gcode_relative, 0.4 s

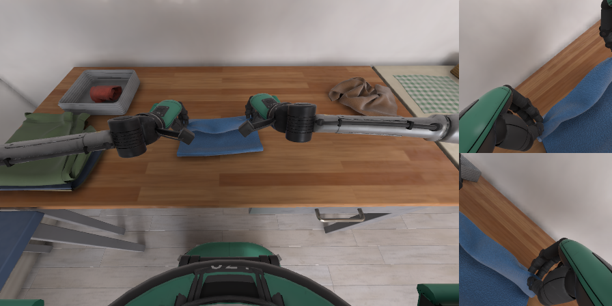R 516 -71 881, 31 13 -94, 91 26 34, 1, tips 16 44 122, 22 59 125, 4 60 125, -13 54 122, -28 57 109. L 495 142 880, 35 -9 -93, -93 13 -36, 0, tips 17 -45 122, 20 -58 126, 4 -53 125, -13 -49 122, -28 -51 109. Base. Head 0 49. Camera 136 0 1268, 55 0 -84, 0 -100 0

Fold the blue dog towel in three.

T1 G91 G1 X-20.9 Y-1.4 Z-26.5 A0.5 B-2.2 C-0.1 S0.0
T1 M100 (little) -0.1 -0.9 0.0
T2 G91 G1 X-20.0 Y-1.8 Z-27.1 A0.0 B-2.4 C0.0 S0.0
